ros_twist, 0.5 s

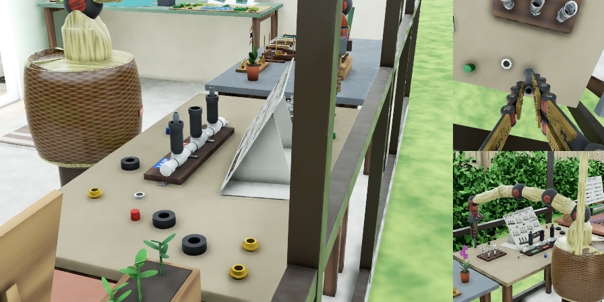R 870 10 122, 1 0 -100, -1 100 0, 15. Base. Camera 651 -1793 633, -8 92 -38, 100 8 -1

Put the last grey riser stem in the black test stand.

twist: {linear: {x: -0.172, y: -0.059, z: 0.110}, angular: {x: 0.01, y: 0.00, z: -0.08}}
gripper: {position: 0.009}
cmd_vel: {linear: {x: 0.000, y: 0.000}, angular: {z: 0.000}}
